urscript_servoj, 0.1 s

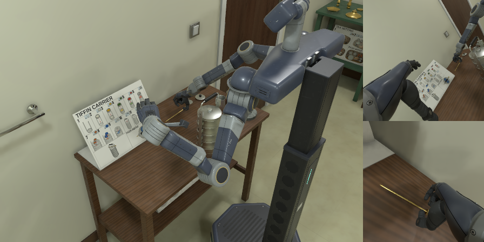R joints 7 70 -122 44 54 -29 76, 649 -64 26, 0 7 -100, 100 0 0, 17, tips 17 24 107, 17 69 108, 6 44 75, -10 40 66, -21 39 60. L joints 101 55 -29 90 109 -107 -48, 301 475 419, 41 -28 -87, -71 50 -50, 96, tips 15 28 114, 21 -121 115, 4 -122 116, -13 -122 112, -28 -118 91. Torso joints 664. Base. Camera -492 1180 1255, 53 -58 -62, -74 -67 0
servoj([0.1300, 1.2232, -2.1276, 0.7702, 0.9431, -0.5057, 1.3199]) # right
rq_move(209) # right
set_thumb([0.017, 0.024, 0.107]) # right
set_index([0.017, 0.069, 0.108]) # right
set_middle([0.006, 0.044, 0.075]) # right
set_ring([-0.010, 0.040, 0.066]) # right
set_little([-0.021, 0.039, 0.060]) # right
servoj([1.7684, 0.9599, -0.5116, 1.5644, 1.9103, -1.8760, -0.8321]) # left
rq_move(0) # left
set_thumb([0.015, 0.028, 0.114]) # left
set_index([0.021, -0.121, 0.115]) # left
set_middle([0.004, -0.122, 0.116]) # left
set_ring([-0.013, -0.122, 0.112]) # left
set_little([-0.028, -0.118, 0.091]) # left
set_torso([0.664])
set_base([0.000, 0.000, 0.0000])

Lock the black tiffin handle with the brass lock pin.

servoj([0.1014, 1.1685, -2.1146, 0.6934, 0.9385, -0.4731, 1.3080]) # right
set_middle([0.006, 0.044, 0.074]) # right
set_base([0.000, 0.000, 0.0001])
